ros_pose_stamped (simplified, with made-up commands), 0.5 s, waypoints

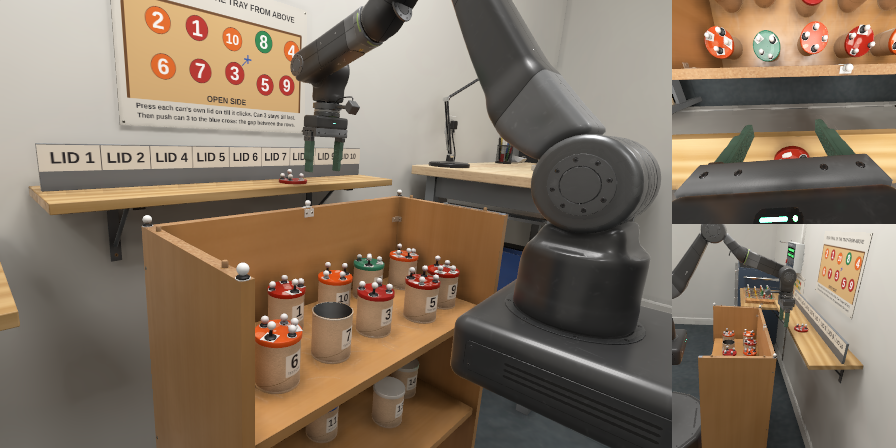R 659 -109 311, 4 1 -100, -1 100 1, 88. Base. Camera -38 589 390, 66 -72 -22, -73 -68 4
pose: {position: {x: 0.6586, y: -0.1089, z: 0.3112}, orientation: {x: -0.007, y: 1.000, z: 0.005, w: 0.018}}
gripper: {position: 0.0878}
base: {forward: 0.0000, left: 0.0000, turn_left: 0.000}

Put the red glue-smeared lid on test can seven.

pose: {position: {x: 0.7616, y: -0.0999, z: 0.3185}, orientation: {x: 0.068, y: 0.998, z: 0.001, w: 0.001}}
base: {forward: 0.0000, left: 0.0002, turn_left: 0.000}
